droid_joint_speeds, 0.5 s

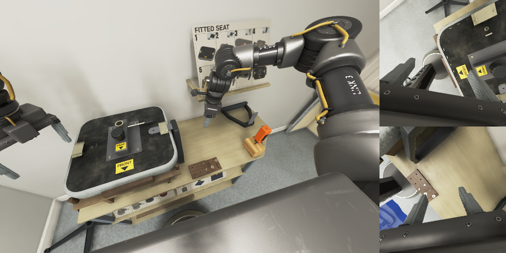R joints 108 33 -114 107 -64 9 -86, 524 -209 290, 5 13 -99, 94 -34 0, 65. L joints 146 37 -129 130 -72 38 -135, 378 314 452, -11 12 -99, 81 -56 -16, 110. Torso joints 811. Base. Head -15 50. Camera 124 -20 753, 62 -17 -77, -26 -97 0

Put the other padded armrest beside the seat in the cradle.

[-0.08, 0.63, -0.07, -0.04, 0.17, -0.17, 0.00, 0.41, 0.00, 0.00, 0.00, 0.00, 0.00, 0.00, 0.00, 0.00, -0.001, 0.000, 0.000, 0.000, 0.00, 0.00]
